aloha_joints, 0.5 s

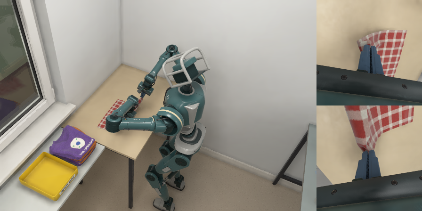R joints 100 41 -110 128 -108 79 0, 393 -146 148, 28 -7 -96, 96 1 28, 2. L joints 100 38 -110 127 -107 81 -4, 392 142 147, 27 12 -96, 96 -10 26, 2. Torso joints 413. Base. Camera -294 1312 1649, 25 -67 -70, -91 -42 7
[1.751, 0.661, -1.917, 2.208, -1.875, 1.418, -0.065, 0.02, 1.747, 0.717, -1.912, 2.230, -1.893, 1.374, -0.006, 0.02, 0.413, 0.000, 0.000, 0.000]

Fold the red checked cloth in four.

[1.682, 0.665, -1.992, 2.346, -2.019, 1.401, 0.127, 0.00, 1.661, 0.722, -1.973, 2.362, -2.042, 1.378, 0.156, 0.00, 0.414, 0.000, 0.000, 0.000]
